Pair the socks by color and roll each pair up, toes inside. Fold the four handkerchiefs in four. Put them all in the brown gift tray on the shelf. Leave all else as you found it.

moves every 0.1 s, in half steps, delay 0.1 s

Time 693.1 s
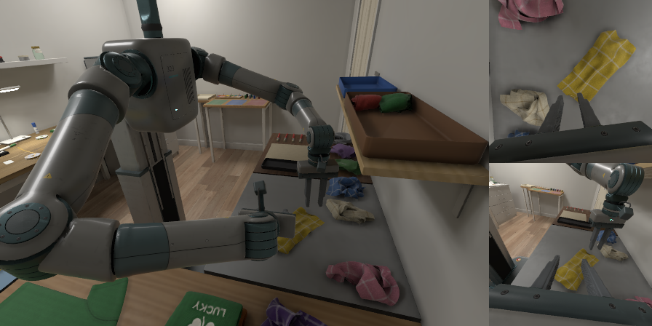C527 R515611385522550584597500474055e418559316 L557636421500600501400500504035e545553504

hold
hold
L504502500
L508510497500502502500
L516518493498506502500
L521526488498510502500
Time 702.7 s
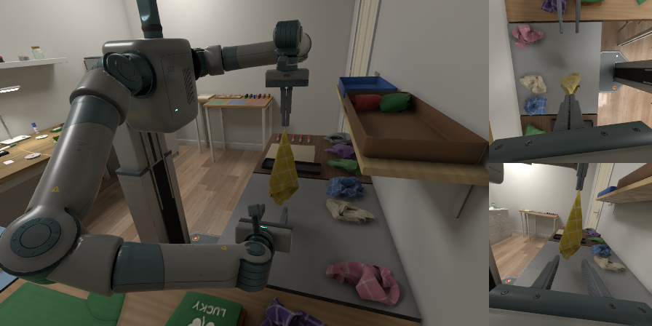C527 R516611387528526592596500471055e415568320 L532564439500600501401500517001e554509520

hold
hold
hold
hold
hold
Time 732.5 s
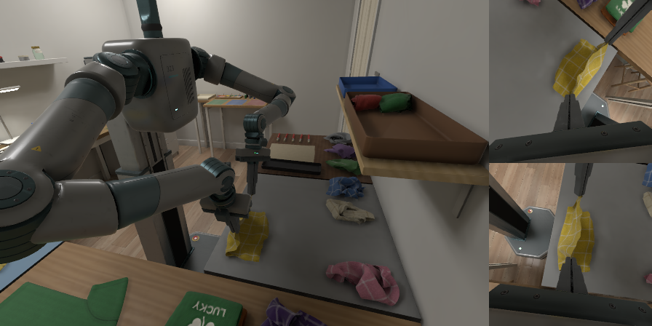C527 R488632387509594532596500471002e421545311 L502632435490594468413476457001e544562534

R543536483482500505500 L543536483
R539540483484500503500 L541540483500500500500
R537544483486500503500 L537542483
R535546483486500503500 L535544485
R533546486488500503500 L533546486e495510490
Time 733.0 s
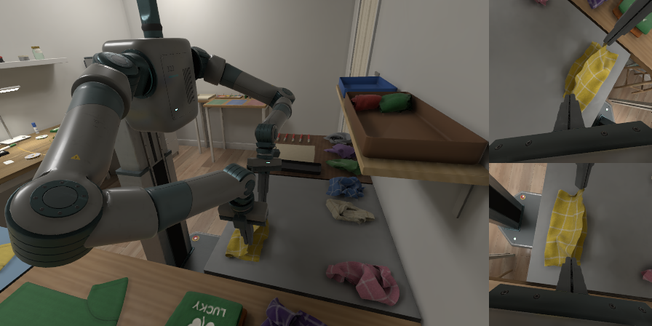C527 R497641383506598520596500471002e432551315 L511641431489594468413475458001e543565533

R529548488490500503500 L529548488
R523548490492500501500 L523546490
R516540495494500500500 L516538495
R510526497 L510528497
R504512500
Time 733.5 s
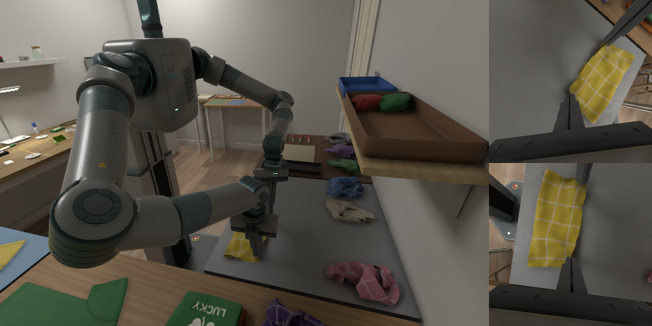C527 R503651380505599515596500471002e438557318 L517651428489594467413475458001e541568531

L500506502
hold
hold
R498498502
R498498502500500500510 L500498502500500500510
R500498502500500500505 L502496502500500500506
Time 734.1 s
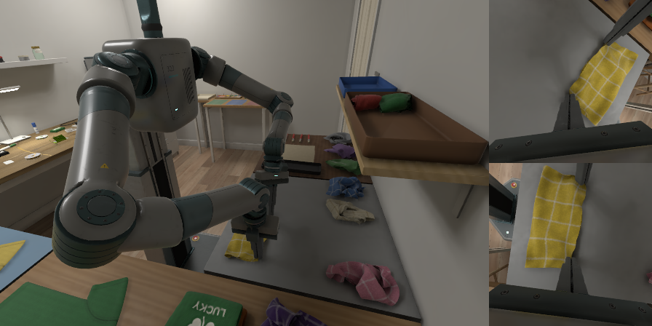C527 R502652380505599515596500471002e438557318 L517652428490594467413476458011e541568531

R502498500500500500510 L504496504500500500506
R506498500e512496501 L506494506
R508498499500500500519 L511494507500500500522
R510496499 L513494509
R510496499500500500505 L513494509500500500508
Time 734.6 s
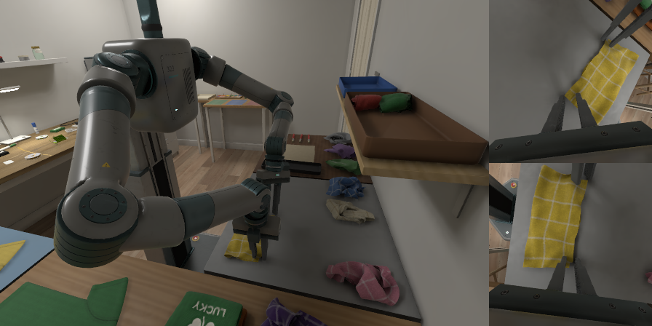C527 R504652380504599515596500470021e440556318 L519651429489594467413476458028e542567532

R510492499 L511490509
R508486499 L509484507
R506474498 L506472506
R502464500 L502464504
R496462500 L496462498498504498500
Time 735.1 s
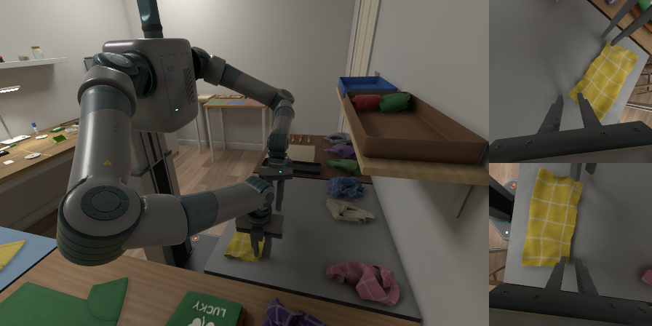C527 R506648379504599515596500471026e440555318 L521647430489594468413476457036e543565534

R490466503502500498496 L487466493498508496493
R476478506506500498500 L471478482495518492500e506486475
R465486509510500497492 L456486469493526490495
R457494511512500497500 L443494460493532488500
R453498511512500497497 L439498458493534486495
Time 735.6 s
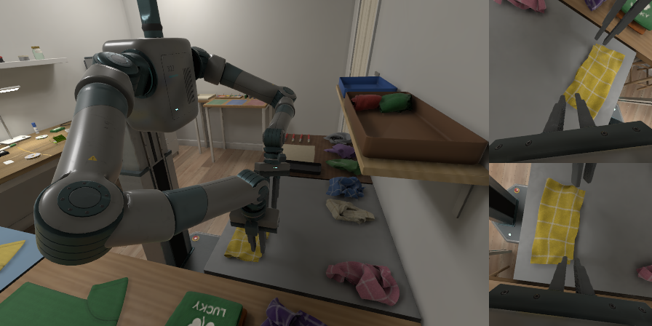C527 R501643380506598520596500471018e434552315 L514642425490593466407479471024e544562528

R453498511512500495500 L439498458491536487500
R453498513512500495496 L439498458491536487495
R455498513512500495500 L439498458491536489500
R453498513512500497500 L437498456491534489496e494502440
R453498511514500497500 L439498458491534489500
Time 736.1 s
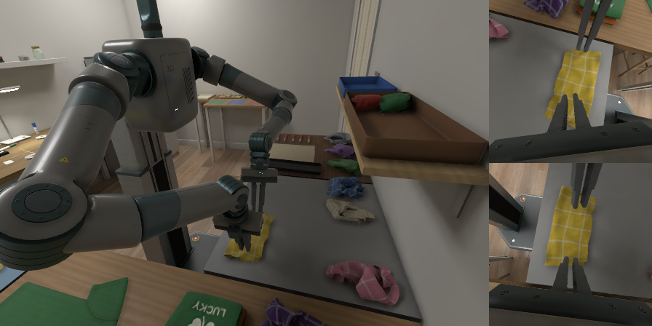C527 R491644382509595528596499470011e423550313 L501642415489592463401488499010e543564516

R453498513514500497496 L439498458491534487497
R455498511512500497500 L439498458491536487500
R457498513512500497495 L441498460491534487495
R463498511510500497500 L452498467493528490500
R473498508508500497500 L464498478495520492500
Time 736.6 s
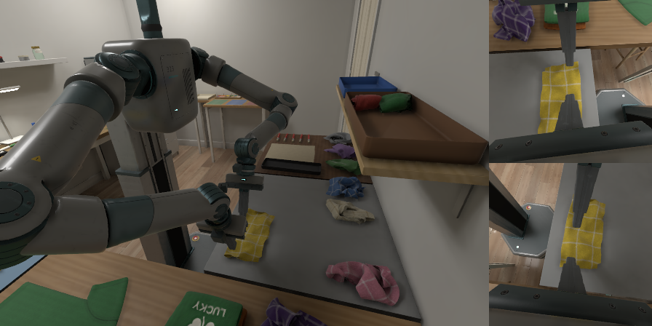C527 R482643384511592536596500470000e415547311 L489642407489591460403498523000e541565506

R484498505 L481498489
hold
L498498500
L498498502
hold
R498500502
R498502504 L496502498
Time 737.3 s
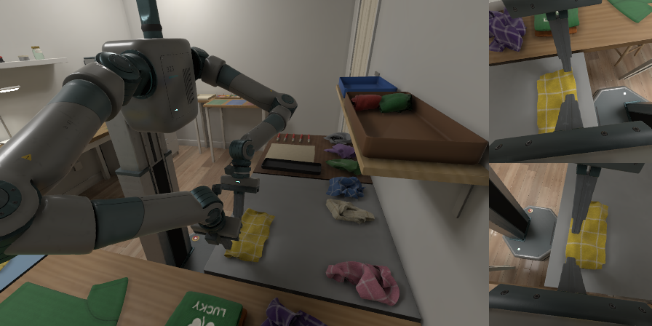C527 R479644385512591539596500470000e411546311 L486642404488591460404500529000e539565501

R496508506 L491506493
R497514510 L483514485
R495520510 L478520479
R497526510 L479526481498502500500e482514475
R496530506 L483528485
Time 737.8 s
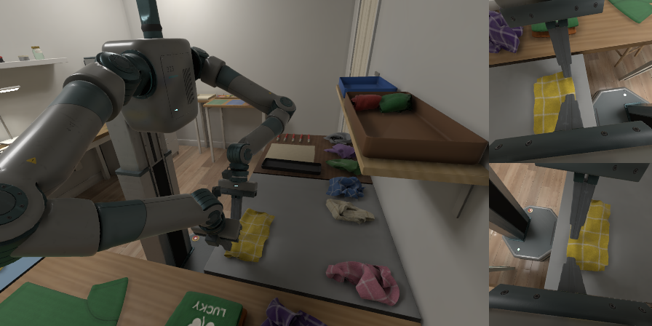C527 R478647386512591539596500470000e412548311 L483646401488591460404500529000e536568497

R498528506 L491526493
R498522504 L494520498
R500512502 L498512500
L498504502
hold
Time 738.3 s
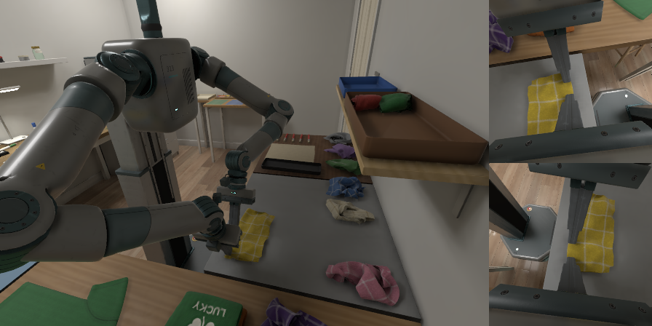C527 R478652387512591539596500470000e413550312 L482650399487590459405500530000e535570496

R498498502
hold
hold
R498502504
R498504504
R500506504
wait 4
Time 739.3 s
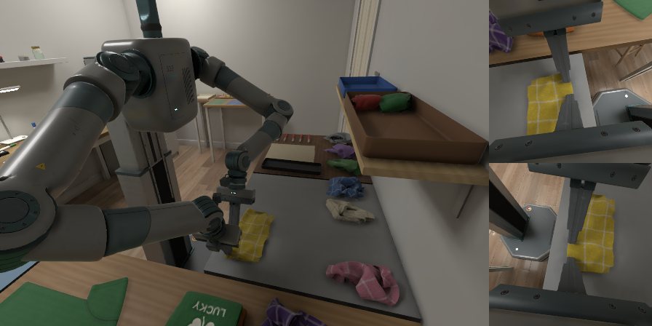C527 R478652387512591539596500470000e413551312 L481650399488590459405500530000e535570497

L500502504
R498504504 L502506506502498502500
L505508516
L508508526
L513504539
L516502549
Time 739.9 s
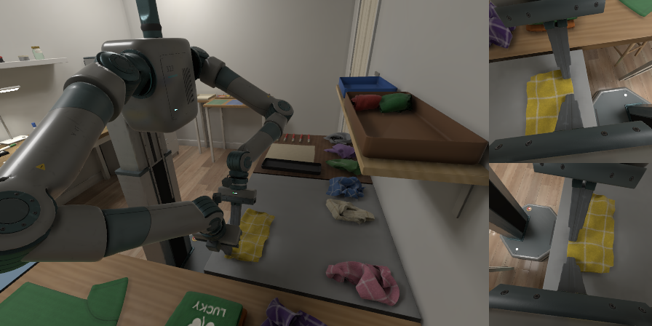C527 R478652387512591539596500470000e413551312 L483652403487591460404499529000e535571500

L518500555
L518500557
L516500557e518490549
L516500557e517486547
R498506504 L518498555
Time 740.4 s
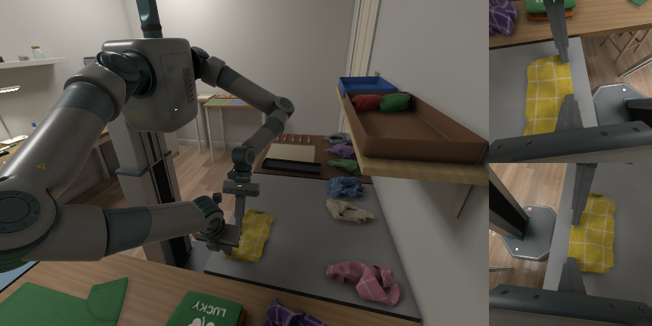C527 R478652387512591539596500470000e413551312 L487652415487591460404499529000e539569512

L520498555
L518498555
R498504502 L520500555
L518500555
R498506504 L520500555
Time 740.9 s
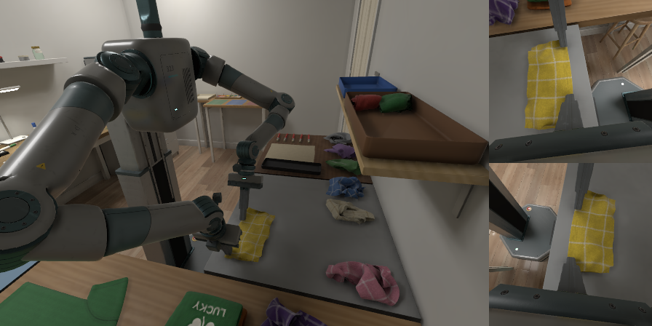C527 R478652387512591539596500470000e413551312 L491652427487591460404499529000e541568524

L518498555e512482551
L520498553e512480549
R498504502 L515498545e509482541
L513500535
L506500522
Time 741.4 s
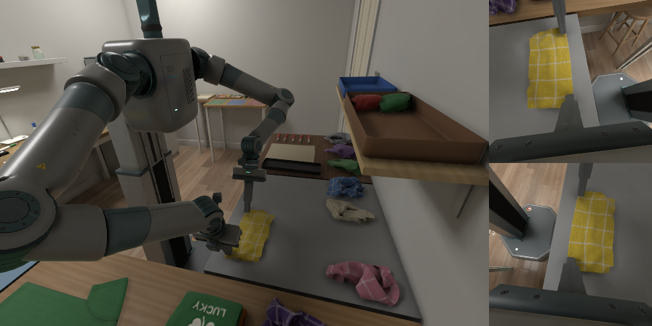C527 R479652387512591539596500470000e413551312 L495652437487591460404499529000e543565533

R498506504
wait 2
R498504502
hold
R498502502 L500498502500500500510
R498496502 L500496502500500500506
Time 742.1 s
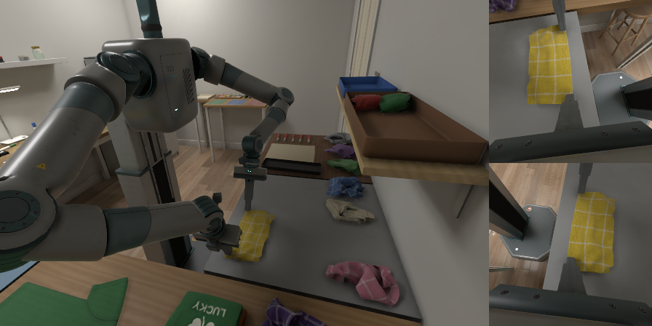C527 R479652387512591539596500470000e413551312 L495652438487591460404499529003e543564536

R498486502 L502490502502500498500
R498472502500500498500 L502484502504500498506
R496462502502496494510 L502478502504500498507
R492460507505492488507 L502476502504500498500
R491466515509488479500 L502478502504502498504
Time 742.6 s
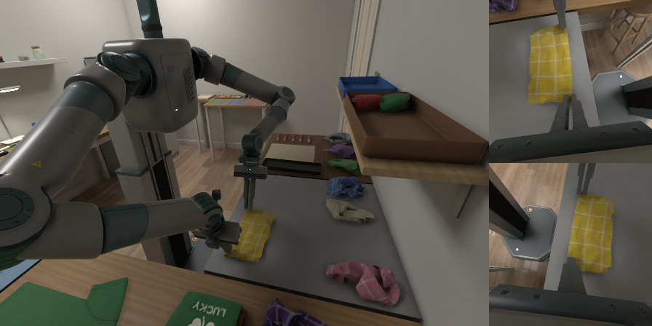C527 R478647387513591540596498472009e410547311 L496649438488592462404500529008e544562534

R487472521512484473504 L504480500506502498500
R486476525514482467506 L506484494508502497507
R486480525514482465500 L507488485512500495500
R486482525511482463503 L509494479514500495509
R486482527509482463500 L508498477516502495500
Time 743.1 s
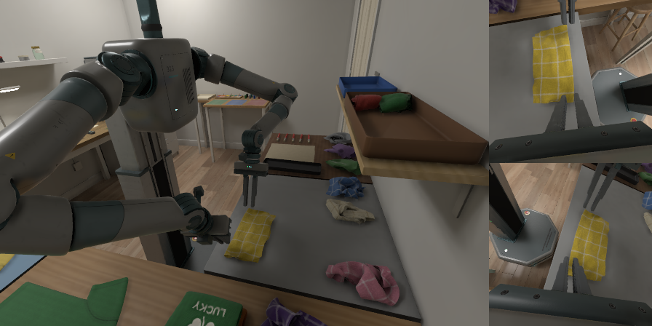C527 R476642391527582550596479482013e401542310 L497646437490594468405500530028e546558527

R486484527509484461503 L510500475516502495508
R486486529507484461500 L508500475518502495500e503474426
R486490527505488462504 L510498477516502495508
R486490527503490464500 L509498479514502495500
R486494527502494466504 L507500481514500495509
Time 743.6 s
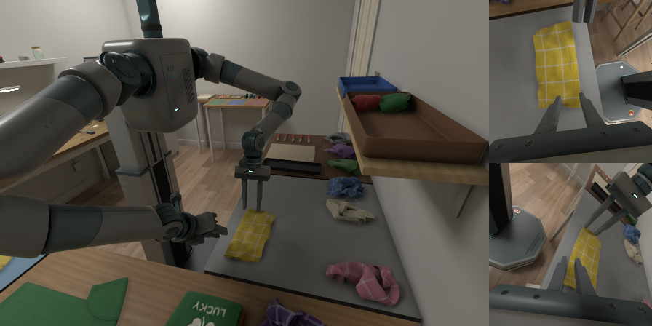C527 R473639396543569558587452492020e395541311 L500646431493598480405500531044e547553512

R488494525500496472500 L507498485512500495500
R490498523500498476500 L505498488510500495500
R491498519501498480500 L503498490
R491500517499498482500 L503500490506502498500
R491500515499500482504 L503500490506502498508
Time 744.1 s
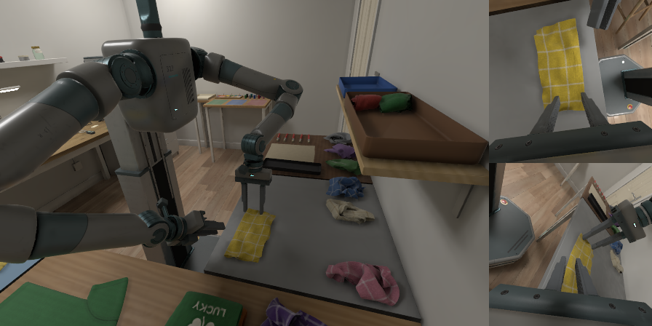C527 R471639400554559560577436494024e386547314 L501646427496599487405500532053e546551504

R491500519499502480500 L503498490508500497500
R489502517497504480500 L505498490508500497500
R489504515497504480500 L503498490508500497500
R489506517496506478504 L505498488508502495507
R489510521494510472500 L507500485510502495500
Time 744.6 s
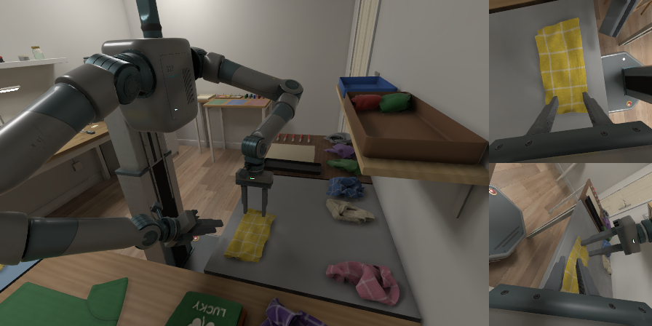C527 R469639404563551559566425494032e372555322 L502646425497600493405500532068e544550498

R486514525492514469504 L507502483512502495500
R484518525488520467500 L505504488
R484522525488526469503 L501506492506500498500
R486524525486530473500e389574654 L502510498
R486524525484532475503e403566659 L498514502500500500503
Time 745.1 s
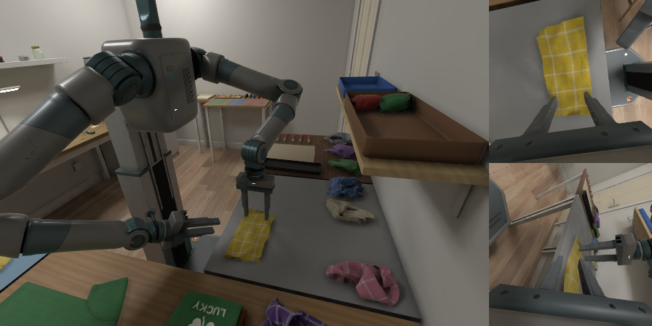C527 R466643409580538546546412492039e347572349 L504647421500600500406500533068e542550491

R488526525482534479500e418558666 L500514502500500500500
R488528523483534483503e428550676 L500514502
R487528521481536487500e441542681 L500512500
R487528521481536489500e455534680 L498514502
R489528521481536491500e468528673 L498512502
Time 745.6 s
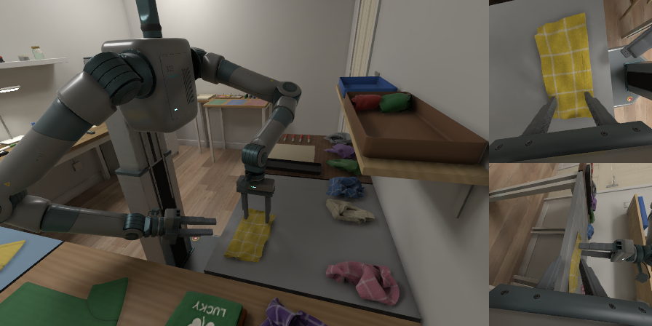C527 R464649413594530519531405495045e332583386 L504651421500600500406500533071e541552491

R489524519483532493503e483520650 L498512502
R493518515486526495500e494514609 L500508502
R495510510492516497500 L500506500
R496506506496508498500 L500502500500500500497
L498500500500500500496
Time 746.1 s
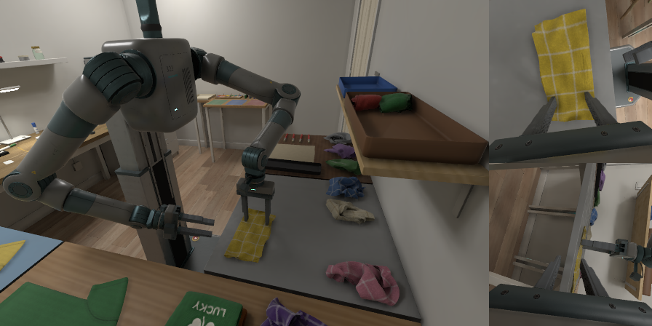C527 R462654416596526498526403499048e330586407 L504653421500600500406500533071e541553491

L498498502
L498498502500500500503
hold
hold
hold
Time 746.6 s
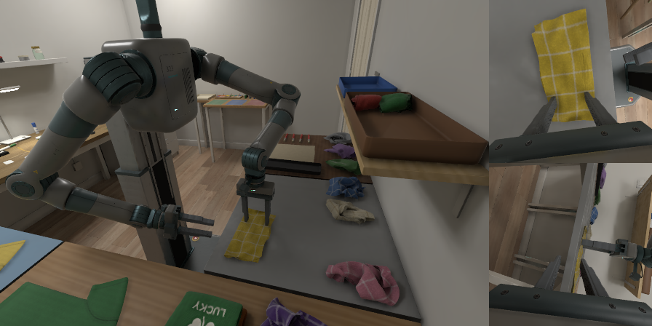C527 R462654416597526496526403499048e330586408 L504653421500600500406500533070e541553490

hold
hold
hold
R500498500
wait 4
L500500502
L500502502
L498504502
L498504502
hold
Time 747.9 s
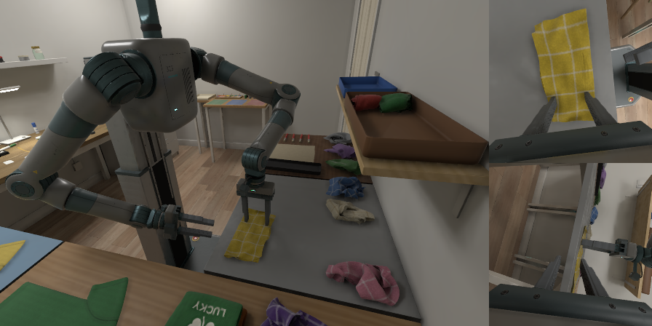C527 R462654416597526496526403499048e330586408 L504653421500600500406500533070e540553490

hold
hold
L498502502500496500500
L496502504500492500500
L494502504500486500500
L492502505500480502500
